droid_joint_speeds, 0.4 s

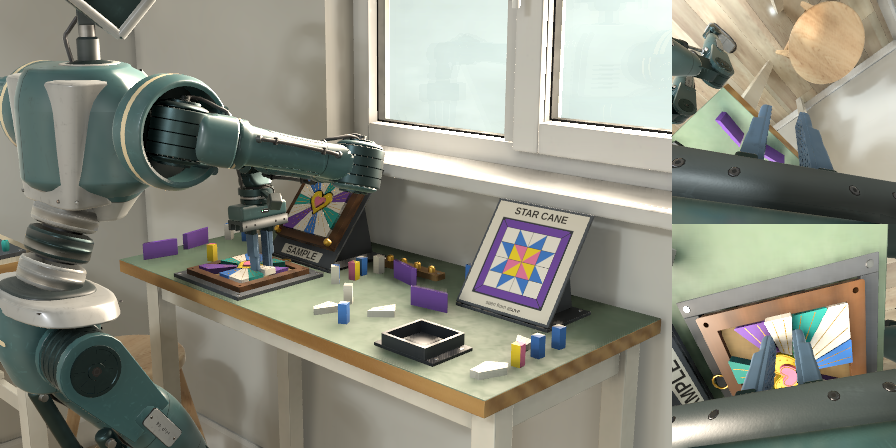R joints 75 23 -94 114 -106 91 2, 341 -49 38, -1 -8 -100, -100 1 1, 20. L joints 88 99 -84 130 -87 92 -21, 289 398 155, 0 -1 -100, 80 60 -1, 28. Torso joints 352. Base. Camera -763 -1481 572, 65 72 -25, 74 -68 -2

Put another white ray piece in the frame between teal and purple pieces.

[-0.01, -0.01, 0.01, -0.01, -0.01, -0.03, 0.00, 0.85, 0.00, 0.00, 0.00, 0.00, 0.00, 0.00, 0.00, 0.75, 0.000, 0.000, 0.000, 0.000]
